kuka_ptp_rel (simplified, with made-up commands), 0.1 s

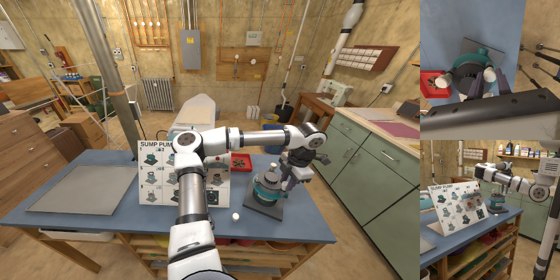R joints -15 99 82 108 79 95 -11, 604 -300 175, 0 0 -100, -99 -14 0, 27. Torso joints 670. Base. Camera 258 -1 629, 82 -1 -57, -1 -100 0

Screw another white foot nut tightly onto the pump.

PTP_REL {A1 0.23, A2 -0.43, A3 -0.35, A4 -0.13, A5 0.33, A6 0.71, A7 12.48}
GRIP(18.5)
